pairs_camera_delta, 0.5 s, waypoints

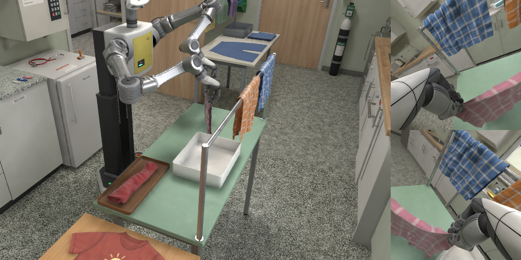R 87 -159 1778, -3 86 51, 100 1 5, 0, tips 16 38 135, 25 52 135, 8 55 137, -12 51 132. L 79 -289 1992, -4 86 51, -100 -1 -5, 0, tips 17 -41 135, 24 -53 135, 6 -53 135, -12 -51 131. Base. Camera 1847, 4 -86 -51

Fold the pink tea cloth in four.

R: position x=-25 y=-3 z=-3 rotation rx=+0.5 ry=-10.1 rz=-6.1 thumb thumb_x=+4 thumb_y=+32 thumb_z=-14 index index_x=-5 index_y=-14 index_z=-7 middle middle_x=-2 middle_y=-12 middle_z=-6 ring ring_x=+0 ring_y=+0 ring_z=+0 | L: position x=-76 y=+0 z=-10 rotation rx=+0.4 ry=-10.3 rz=-5.8 thumb thumb_x=+3 thumb_y=-29 thumb_z=-13 index index_x=-4 index_y=+17 index_z=-8 middle middle_x=+0 middle_y=+6 middle_z=-3 ring ring_x=+0 ring_y=-1 ring_z=+0 | base forward=+0 left=+0 turn_left=+0.0
